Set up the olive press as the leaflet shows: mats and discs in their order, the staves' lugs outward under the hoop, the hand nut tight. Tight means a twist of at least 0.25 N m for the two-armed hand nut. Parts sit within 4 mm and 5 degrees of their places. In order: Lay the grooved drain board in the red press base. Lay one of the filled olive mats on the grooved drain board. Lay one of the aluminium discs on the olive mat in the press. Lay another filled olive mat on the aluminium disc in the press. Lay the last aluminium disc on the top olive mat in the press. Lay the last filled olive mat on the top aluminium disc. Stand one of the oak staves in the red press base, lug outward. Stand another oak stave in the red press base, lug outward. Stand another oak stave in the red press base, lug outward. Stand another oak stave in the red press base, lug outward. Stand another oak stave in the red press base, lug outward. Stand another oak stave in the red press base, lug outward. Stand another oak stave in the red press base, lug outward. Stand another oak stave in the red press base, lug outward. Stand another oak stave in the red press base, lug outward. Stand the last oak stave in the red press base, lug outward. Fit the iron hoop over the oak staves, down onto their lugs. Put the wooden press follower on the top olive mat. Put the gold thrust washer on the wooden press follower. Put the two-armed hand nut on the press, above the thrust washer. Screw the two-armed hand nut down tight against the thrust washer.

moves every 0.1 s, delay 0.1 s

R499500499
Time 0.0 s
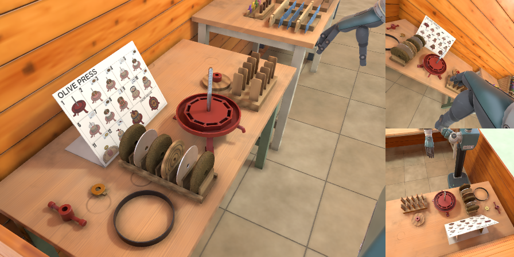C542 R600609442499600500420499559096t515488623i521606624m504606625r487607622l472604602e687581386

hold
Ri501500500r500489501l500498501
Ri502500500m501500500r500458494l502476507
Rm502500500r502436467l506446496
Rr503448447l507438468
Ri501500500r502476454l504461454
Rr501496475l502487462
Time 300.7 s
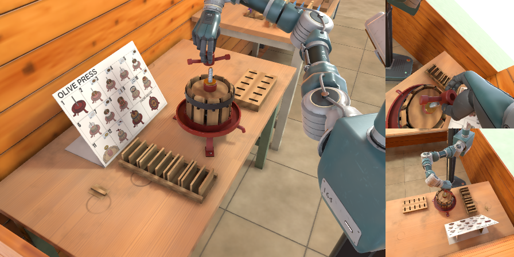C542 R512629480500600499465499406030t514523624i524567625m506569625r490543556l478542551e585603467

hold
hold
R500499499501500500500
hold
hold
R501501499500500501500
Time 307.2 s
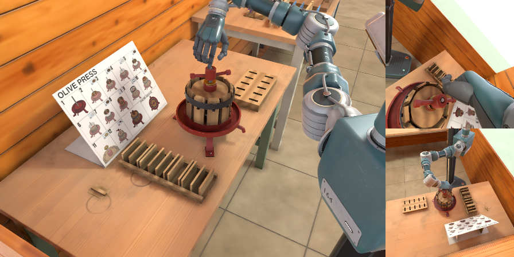C542 R513633481494600500465498406000t537563587i517557627m505547591r489545591l472549590e589604466

Ri500494498l504489473
Rt493496497i500496499m500499494r500500492l504500492
R500500498t497497499i500495499m500500496r500501497l502501496
R500501493500502499500l501501497
R501503487500504498500r500500499l500501497
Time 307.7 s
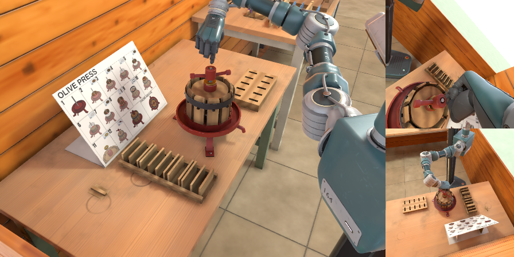C542 R513634480494600500464498407000t522545581i517548625m506543575r490541566l478538561e590604466

R501505480500508497500
R500509475500510497500
R496513477500509497500
R492518484500506498500
R487521493500503499500
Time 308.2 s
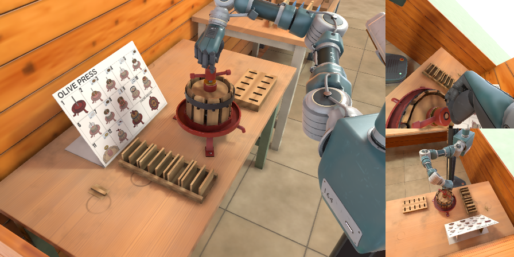C542 R512641470500600500451500413000t521544581i517548624m506543575r490540566l477539560e595603465

R485521499
R488516501
R490510502
R486505510
R480503521
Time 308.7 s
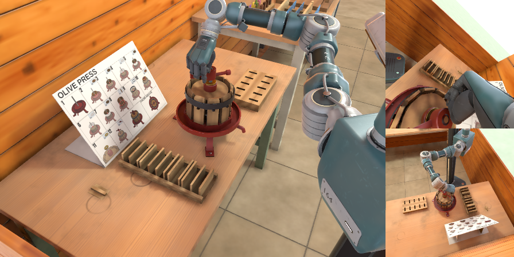C542 R505647472500600500451500413000t521544581i517548624m506543575r490540566l477539560e589605466

R482502530
R491501534500500500500
R504499535i500501500
R516499533i500501500
R526499526
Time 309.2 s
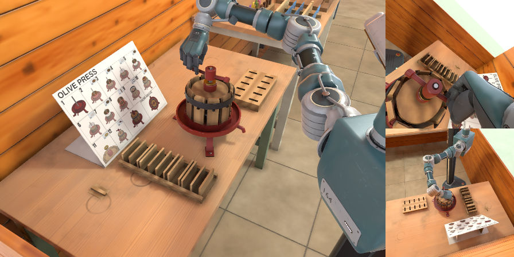C542 R504648491500600500451500413000t521544581i517551625m506543575r490540566l477539560e579607468

R533499518i500502501
R537499506i501495499
R538499496
R534500484i501492498
R528499475
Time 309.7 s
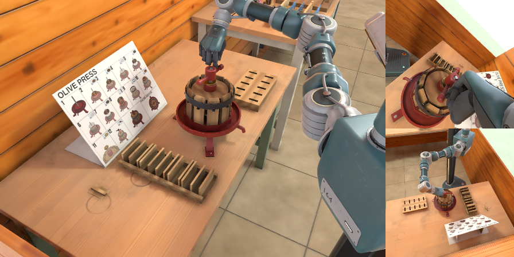C542 R522648490499600500451500413000t521544581i518546624m506543574r490540566l477539560e594605465

R518501466
R508501463i500499500e522496492
R496500463i499500500
R485500465i499500500
R475500471i500501500
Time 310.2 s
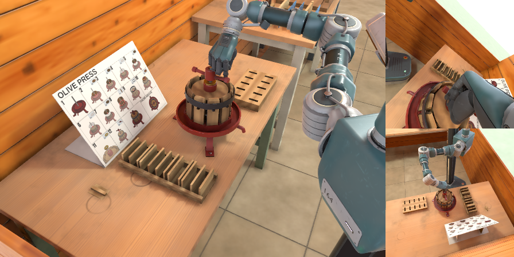C542 R522648472500600500451500413000t521544581i518545624m506543574r490540566l477539560e604603462

R468500479
R463500491
R462501502
R466501514
R472500523i499503501
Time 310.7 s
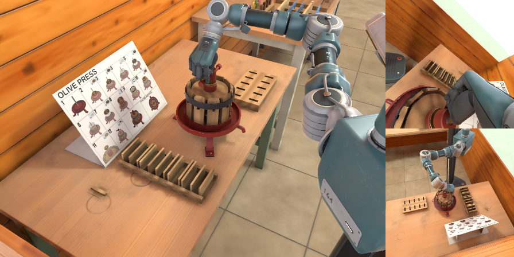C542 R505648472500600500451500413000t521543580i518544623m506543574r490540566l477539560e589605466

R482500530
R492500534i499504501
R505500535i499504501
R516500533i499504501
R526499526i499505501
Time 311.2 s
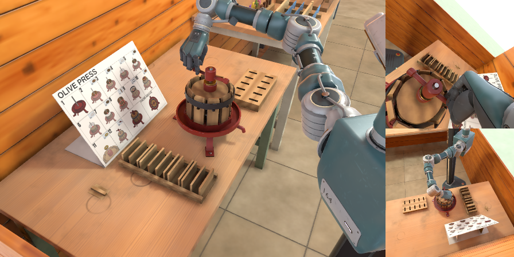C542 R503648489500600500451500413000t521544581i517547624m506543574r490540566l477539560e579607468

R533499518
R537499506i499505502
R537499496
R534499484i499503501
R528500475i499502501
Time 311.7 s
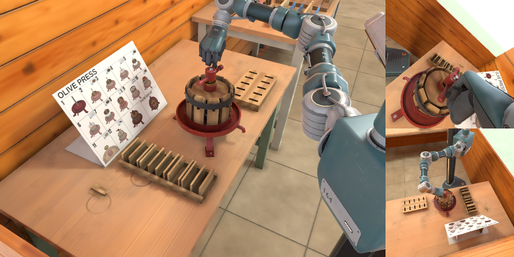C542 R521648492499600500451500413000t521544581i516552626m506543574r490540566l477539560e594605465

R519501467
R508501463i500499500
R495500462i500497499
R485500465
R475500472i500498499
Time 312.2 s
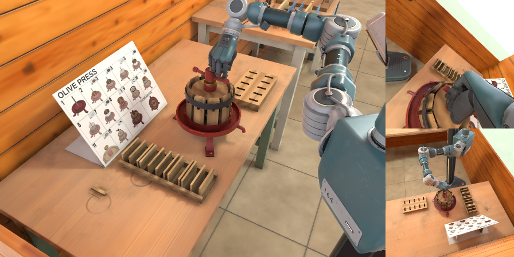C542 R522649473500600501451500413000t521544581i517548624m506543574r490540566l477539560e604604462

R468500479i500498499
R463501490i500501500
R463501501
R466500514i499503501
R472500523i499501501
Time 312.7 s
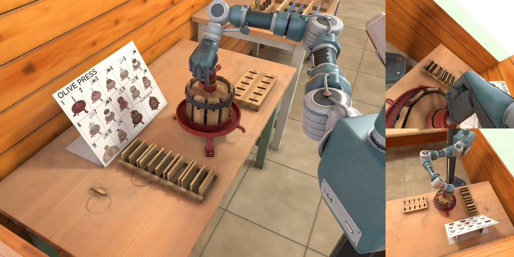C542 R505649472500600500451500413000t521544580i517547624m506543574r490540566l477539560e589605466

R482500530i499504502
R492500534i499502501
R504499535i500498499
R515499533i501496498
R526499526
